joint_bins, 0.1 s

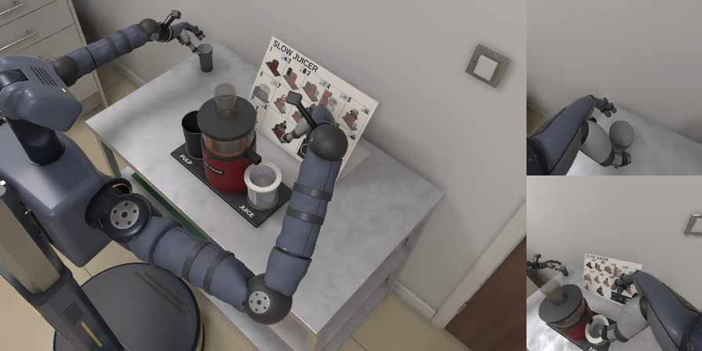R joints 105 86 -68 100 118 -77 35, 453 -366 421, 0 65 -76, 100 0 0, 69, tips 15 5 124, 24 89 125, 6 89 125, -10 40 66, -21 39 60. L joints 66 35 -59 55 53 -39 71, 803 293 115, 40 -54 -75, -80 -60 1, 77, tips 15 -1 124, 24 -93 126, 6 -92 125, -10 -40 66, -22 -39 59. Torso joints 635. Base. Camera -186 -764 1245, 47 36 -80, 62 -79 1

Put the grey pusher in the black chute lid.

128 128 128 128 128 128 128 181 128 128 128 128 128 128 128 128 128 128 128 128 128 128 128 127 124 128 123 127 131 127 180 128 127 128 128 129 128 128 129 128 128 128 128 128 128 128 128 128 128 128
